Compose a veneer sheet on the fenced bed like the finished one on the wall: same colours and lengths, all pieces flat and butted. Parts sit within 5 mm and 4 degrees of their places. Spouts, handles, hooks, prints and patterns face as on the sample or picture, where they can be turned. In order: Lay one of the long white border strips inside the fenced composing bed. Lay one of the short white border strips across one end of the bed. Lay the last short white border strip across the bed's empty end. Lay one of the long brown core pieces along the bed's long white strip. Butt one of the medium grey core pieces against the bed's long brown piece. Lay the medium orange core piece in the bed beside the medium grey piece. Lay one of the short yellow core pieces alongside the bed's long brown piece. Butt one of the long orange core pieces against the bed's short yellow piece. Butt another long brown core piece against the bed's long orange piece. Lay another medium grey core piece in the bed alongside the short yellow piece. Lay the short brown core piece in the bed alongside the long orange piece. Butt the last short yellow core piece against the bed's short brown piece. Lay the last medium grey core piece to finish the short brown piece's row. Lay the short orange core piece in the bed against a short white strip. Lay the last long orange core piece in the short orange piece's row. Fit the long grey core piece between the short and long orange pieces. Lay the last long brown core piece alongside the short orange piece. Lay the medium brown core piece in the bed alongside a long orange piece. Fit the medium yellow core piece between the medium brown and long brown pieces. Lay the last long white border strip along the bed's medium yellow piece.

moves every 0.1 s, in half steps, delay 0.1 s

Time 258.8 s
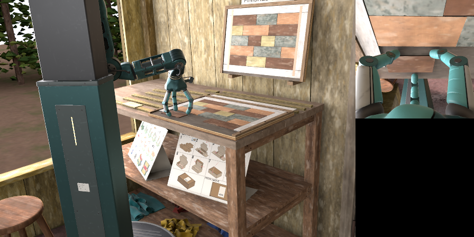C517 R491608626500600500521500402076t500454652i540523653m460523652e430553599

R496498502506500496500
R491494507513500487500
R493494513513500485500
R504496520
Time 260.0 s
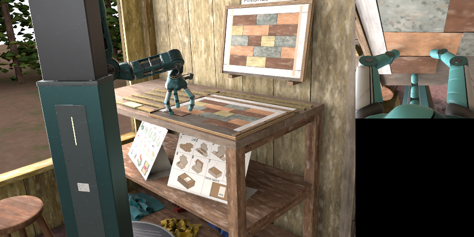C517 R494607632507599507521505402076t500454652i540523653m460523652e429553598

R494492502t500498500i502501500m498501500
R483482509
R462476527
R444478547
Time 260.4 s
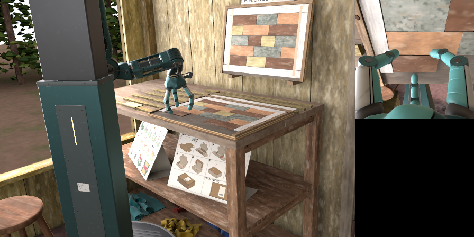C517 R492605633508599507521505402079t500453652i541524653m459524652e427553598

R431486562498500502500
R427496568496502504500
R426502572496502504500
R424502572498502504500
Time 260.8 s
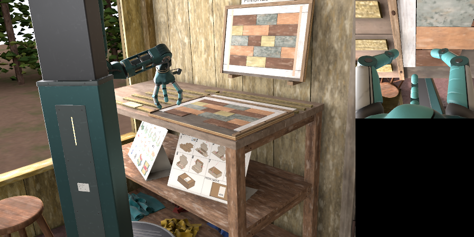C517 R479602645506600505521503402080t500452652i542524653m459524652e420553596

R423502570498502504500
R424502572498502504500
R424502572498500506500
R424502572498500506500
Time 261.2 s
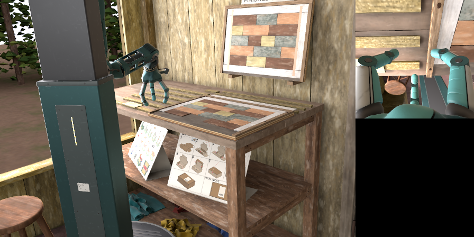C517 R462602660504600502519501402080t500452652i542524653m459524652e420553593

R424502572498502504500
R425502570498502504500
R433504564
R442508555
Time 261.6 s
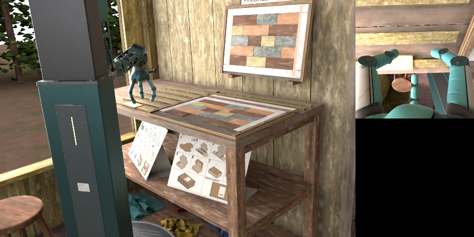C517 R446603675501600500518500402080t500452652i542524653m459524652e424553597

R457506538
R474502524
R489500511
R496500504
